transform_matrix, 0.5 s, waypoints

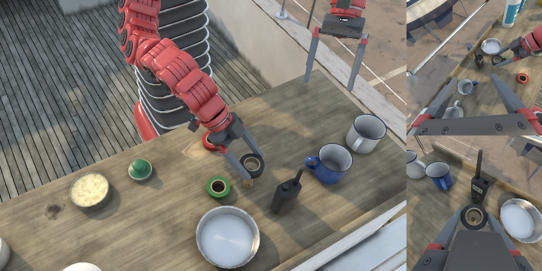R 714 -141 107, 57 35 -74, 52 -86 0, 61. L 698 43 291, 50 -47 -73, -76 -64 -11, 80. Camera 1039 -456 839, -51 28 -81, 48 88 0
right matrix: 0.637 0.517 0.572 0.714 0.381 -0.856 0.349 -0.141 0.670 -0.004 -0.742 0.107; gripper: 0.061
left matrix: 0.416 -0.762 0.496 0.698 -0.613 -0.638 -0.466 0.043 0.671 -0.110 -0.733 0.291; gripper: 0.080

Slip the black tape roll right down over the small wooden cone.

right matrix: 0.640 0.512 0.573 0.713 0.380 -0.859 0.343 -0.141 0.668 -0.002 -0.744 0.050; gripper: 0.051
left matrix: 0.417 -0.762 0.495 0.698 -0.614 -0.638 -0.465 0.042 0.671 -0.110 -0.734 0.291
